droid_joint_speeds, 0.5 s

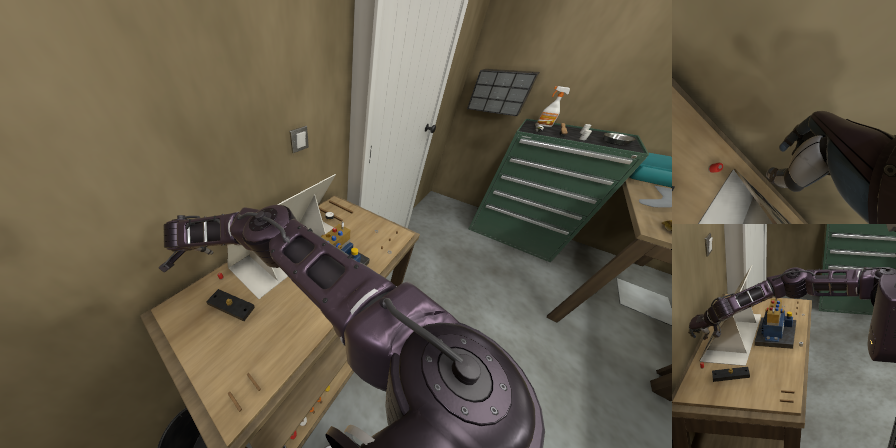R joints 84 15 -107 44 51 -51 48, 724 -175 164, 10 -35 -93, 99 -2 12, 15, tips 13 20 104, 13 59 105, 5 37 62, -8 33 55, -18 33 50. Torso joints 765. Base. Head -49 39. Camera 108 -67 656, 50 -59 -63, -76 -65 0

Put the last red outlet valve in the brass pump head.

[0.00, 0.00, 0.01, 0.00, -0.01, 0.00, 0.00, 0.81, 0.000, 0.000, 0.000, 0.000, 0.000, 0.000, 0.000, 0.000, 0.000, 0.000, 0.000, 0.000, 0.000, 0.000, 0.000, -0.088, 0.000, 0.000, 0.000, 0.00, 0.00]
